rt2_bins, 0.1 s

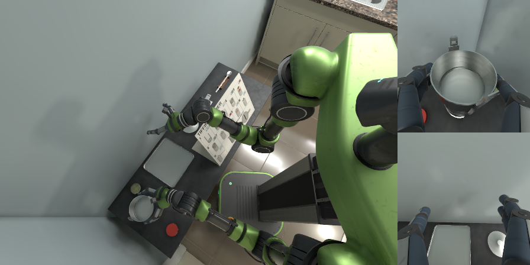R 556 -276 1101, 77 -35 -53, -42 -91 0, 126, tips 0 -73 145, 12 72 147, -12 72 147. L 605 97 960, 81 39 -44, 43 -90 0, 105, tips 0 61 146, 12 -61 147, -12 -60 147. Base. Camera 316 123 1937, 6 -38 -92, -100 -5 -4

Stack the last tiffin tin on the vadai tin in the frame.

0 128 128 128 128 128 128 0 128 128 128 128 128 128 128 128 128 128 128 126 128 128 128 74 128 128 128 128 128 128 128 128 128 128 128 128
